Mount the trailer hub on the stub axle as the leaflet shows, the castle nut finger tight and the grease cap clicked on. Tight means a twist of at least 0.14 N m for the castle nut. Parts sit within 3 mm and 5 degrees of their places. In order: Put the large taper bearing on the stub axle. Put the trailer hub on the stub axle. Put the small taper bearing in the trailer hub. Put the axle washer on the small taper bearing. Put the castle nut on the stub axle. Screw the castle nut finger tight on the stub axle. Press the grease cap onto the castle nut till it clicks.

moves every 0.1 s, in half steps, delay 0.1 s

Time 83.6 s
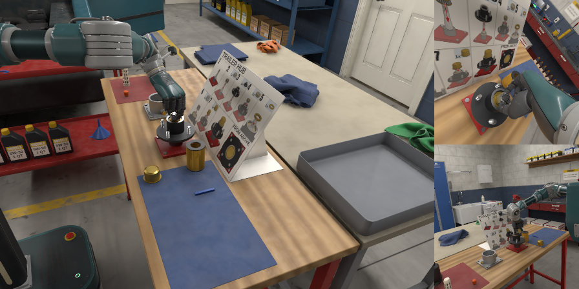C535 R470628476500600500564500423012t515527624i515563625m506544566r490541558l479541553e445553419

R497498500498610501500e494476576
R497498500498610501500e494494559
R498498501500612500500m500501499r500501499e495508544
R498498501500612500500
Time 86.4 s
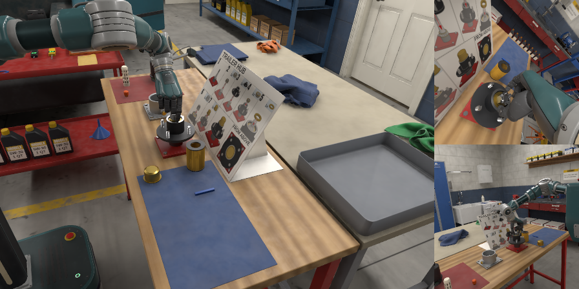C535 R471628476500600500556500417024t515520624i515574626m506543574r490540566l479539559e444543421

R497500500499392498500
R497500502500390500500e493500409
R497500502503390500500e488516395
R498498501502390499500e481528385
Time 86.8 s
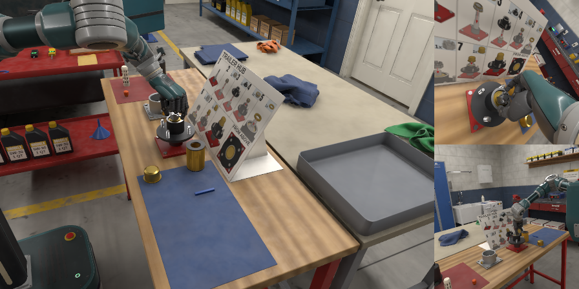C535 R470628476500600500599500485024t515520624i515574626m506543574r490540566l479539559e442542402

R498496501502390499500i500498500
R498498501502396499500t500506501i500493500e474522417
R498498501503406500500t500511501i500489500
R500498500503438500500t501504500i501495499
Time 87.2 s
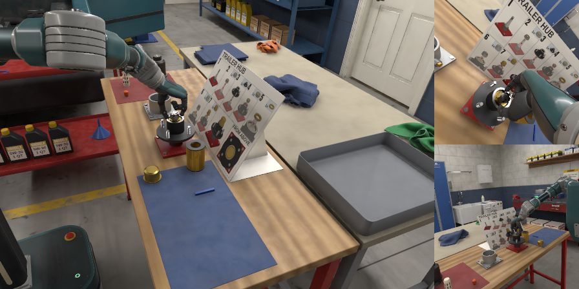C535 R470628476500600499580500561019t515523625i515570626m506543574r490540566l479539559e438545385

R501498502503476500500t501508497i502490497m500500498r500500498l500501498
Rt501512496i502486496m500500497r500500497l500500497
R498498501t501514496i502485496m500500497r500500497l501500497
Rt501515496i502485496m500500497r500500497l501500498
